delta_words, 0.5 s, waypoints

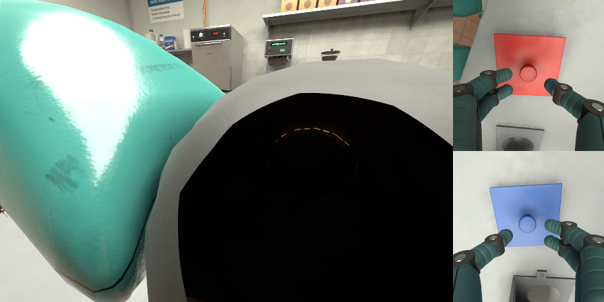R 333 268 266, 0 100 0, -23 0 -97, 39, tips 0 -29 146, 12 28 146, -12 28 147. L 20 267 32, 0 100 0, -13 0 99, 39, tips 0 29 145, 12 -28 147, -12 -28 147. Base. Head 0 23. Camera 340, 0 39 92, 100 0 0

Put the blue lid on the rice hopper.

R right 1 down 14 away 2 close 2t500502500i500498500m500498500 L right 0 close 1t500500500i500500500m500500500 B500500500
